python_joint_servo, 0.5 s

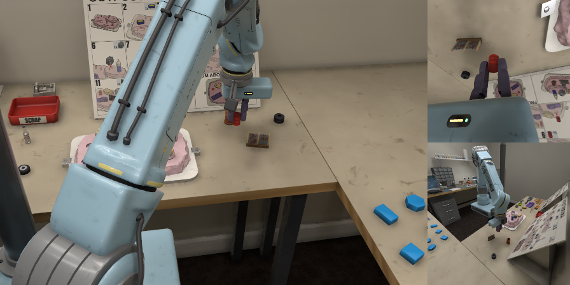R joints -50 43 13 94 -26 52 -29, 350 474 75, 0 0 -100, -99 11 0, 17. Torso joints 506. Camera 134 -321 631, 17 77 -61, 98 -18 4
arm.servo_j([-0.874, 0.749, 0.228, 1.633, -0.462, 0.910, -0.504])
arm.gripper.move(0.017)
torso.move(0.506)

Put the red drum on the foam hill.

arm.servo_j([-0.965, 0.588, 0.209, 1.848, -0.401, 0.848, -0.274])
arm.gripper.move(0.013)
